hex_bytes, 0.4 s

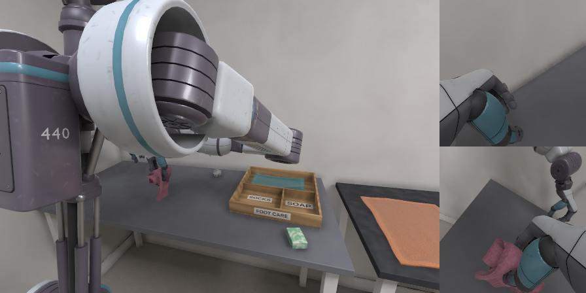R -304 407 885, 1 100 1, -87 0 50, 15, tips 21 32 154, 29 70 155, 6 66 156. L -527 420 1205, 5 99 14, -30 14 -94, 38, tips 22 -29 153, 30 -87 155, 6 -87 154. Base. Camera 558, -1 29 96, 100 4 0

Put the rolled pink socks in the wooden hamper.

5D24137FA80E80A780FF780180D8027FA7E97F68007ED7FD800800800800800800AF2800800800800800800800800800800800800
